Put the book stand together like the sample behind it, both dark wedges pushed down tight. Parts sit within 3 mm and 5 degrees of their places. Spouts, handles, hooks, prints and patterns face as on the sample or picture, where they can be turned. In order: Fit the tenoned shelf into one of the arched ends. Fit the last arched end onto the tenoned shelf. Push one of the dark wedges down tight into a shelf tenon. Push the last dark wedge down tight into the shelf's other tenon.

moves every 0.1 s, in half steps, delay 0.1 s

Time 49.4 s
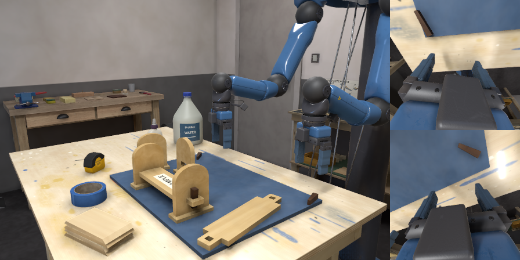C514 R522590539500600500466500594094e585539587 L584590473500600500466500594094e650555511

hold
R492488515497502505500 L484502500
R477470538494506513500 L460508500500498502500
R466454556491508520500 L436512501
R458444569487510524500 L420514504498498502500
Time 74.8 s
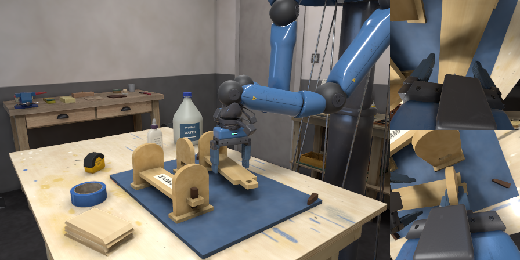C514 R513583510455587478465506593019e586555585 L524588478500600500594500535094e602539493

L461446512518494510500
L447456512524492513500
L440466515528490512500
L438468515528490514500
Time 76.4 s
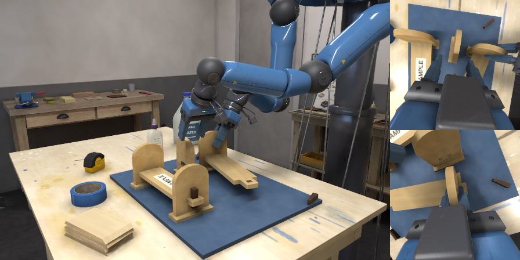C514 R513583510455587478465506593019e586555585 L494567486475587543586500550060e586523484

L487556532
L484556531
L486552528
L487542522
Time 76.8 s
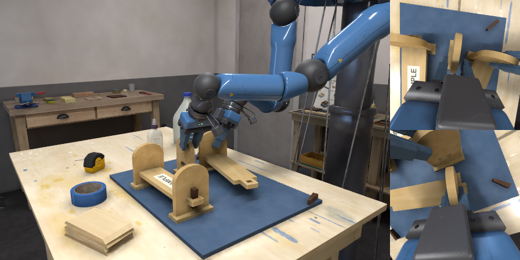C514 R513583510455587478465506594019e586555585 L491580493475586544587500550034e583520486

L494522511
hold
L500500500
L500500500500500500466
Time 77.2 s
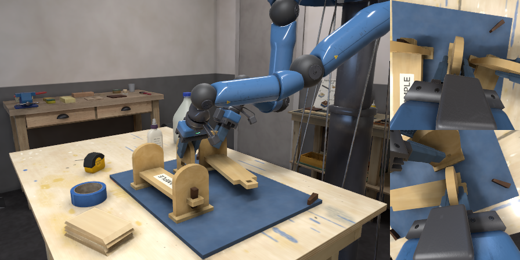C514 R513583510455587478465506593019e586555585 L490585495475586544587500550034e581518487

hold
hold
hold
L502498500
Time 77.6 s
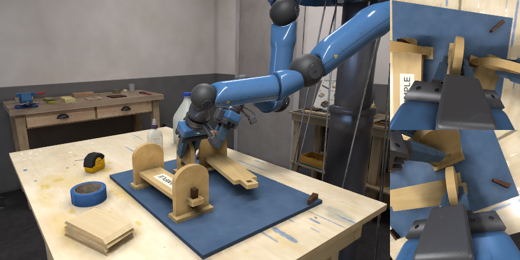C514 R513583510455587478465506594019e586555585 L490585495475586544587500550027e581518487

hold
L502496500
L502486500
L500476502
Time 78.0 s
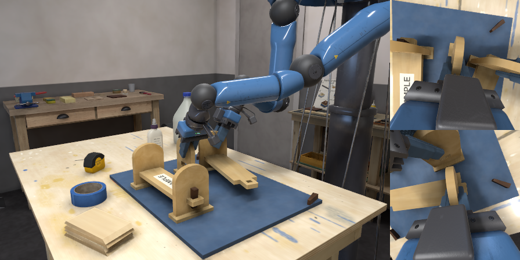C514 R513583510455587478465506594019e586555585 L490584495475586544587500550018e582519487

L500472502
L502476502
L502486500
hold
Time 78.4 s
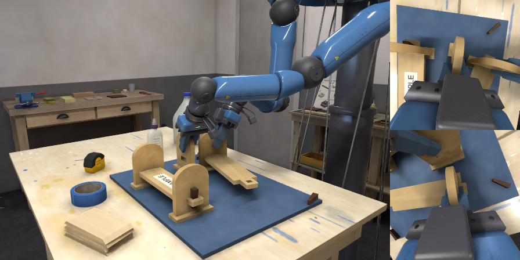C514 R513583510455587478465506594019e586555585 L490579495475586544587500550018e582520487

hold
hold
L513478482497490505500
L528458459495480509500
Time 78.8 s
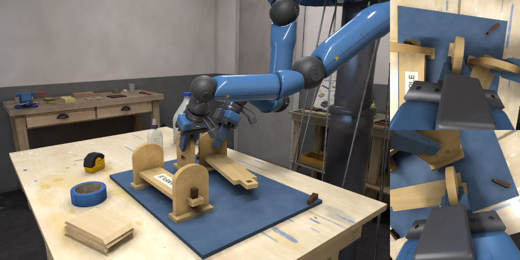C514 R513583510455587478465506594019e586555585 L490577494473587542585501553018e585523487

L540448446496474511500
L547444436493470509500
L552452430495466507500
L553460423497464507500
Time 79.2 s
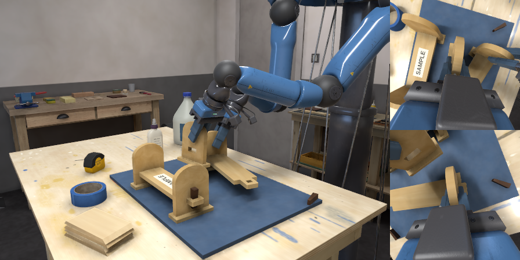C514 R513583510455587478465506593019e586555585 L500566480458586530570510570018e599536486

L555470419499464504500
L555478419500464502500
L558488417502464502500
L560496414502464500500
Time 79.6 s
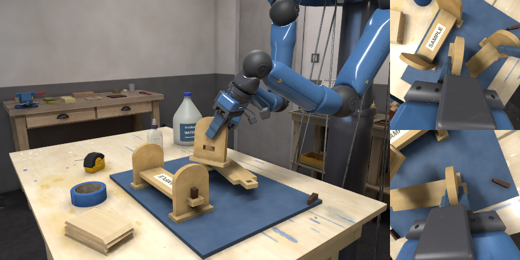C514 R513583510455587478465506593019e586555585 L513561462449584517548511587018e610542483

L560504416504464497500
L560510416506466497500
L561514418507466495500
L557516423507464495500
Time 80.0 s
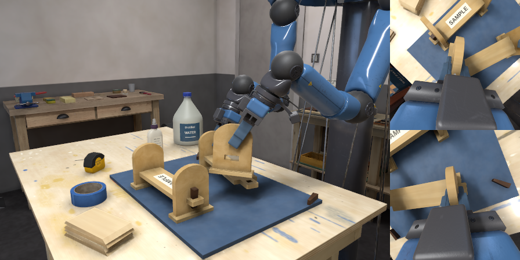C514 R513583510455587478465506593019e586555585 L526563443448585507523506597018e618545479

L551522438506464497500
L544528457504464497500
L536534481504464497500
L526540500504466499500
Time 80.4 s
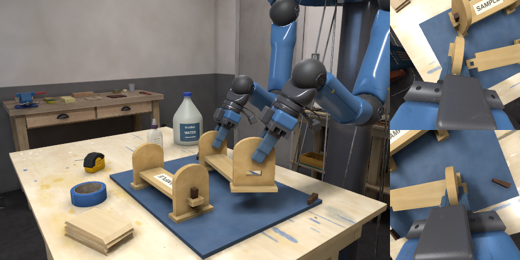C514 R513583510455587478465506594019e586555585 L536570432450586496495502600018e625548481

L519548521502466500500
L511550537502466500500
L508544537502470502500
L504536530500478502500
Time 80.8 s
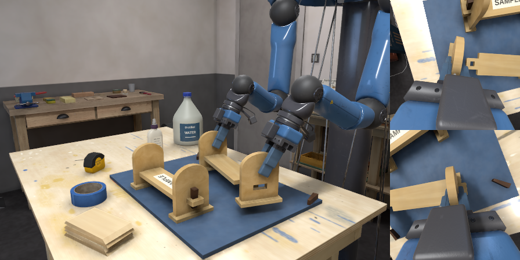C514 R513583511455587478465506594019e586555585 L539581439452586485470500595018e632552489

L503518518500488500500
hold
hold
hold
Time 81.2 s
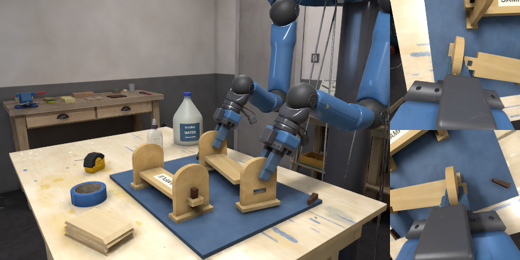C514 R513583510455587478465506593019e586555585 L539583441453586482465500594018e633553491

L498498512500500502500
L493498523
L493498523
L495496519
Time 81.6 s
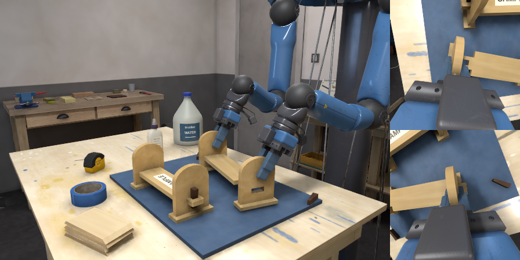C514 R513583510455587478465506594019e586555585 L538584444452586483465499594018e634553492

L494498517
L494498515
hold
L499498506
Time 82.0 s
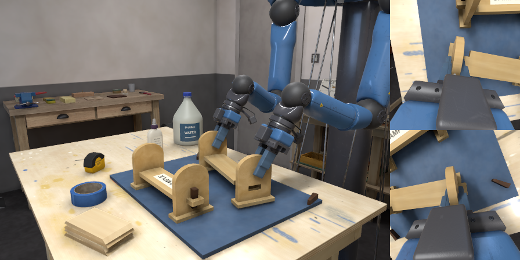C514 R513583511455587478465506594019e586555585 L537583447453586482464500593018e634553493

hold
L501498504
L499498506
R503496495500500502500 L493498523
R503496495505500503500 L486496542
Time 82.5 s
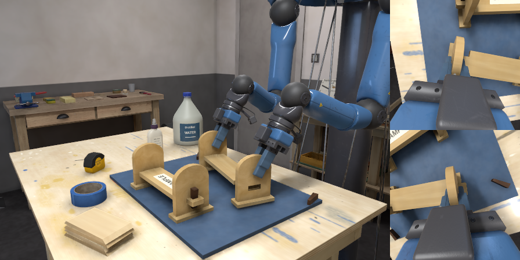C514 R513583511455587478465505594019e586555584 L537584447453586482464500593018e634553493

R503496493505500503500 L483496551
R503498493502500502500 L485498547
L493498523
L502498500
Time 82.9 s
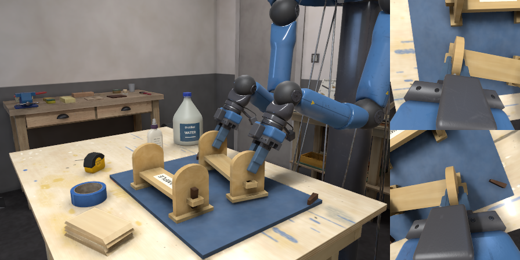C514 R513583511453587483465499594019e585555583 L534583455453586481464501593018e633553495

hold
L502498500
hold
hold
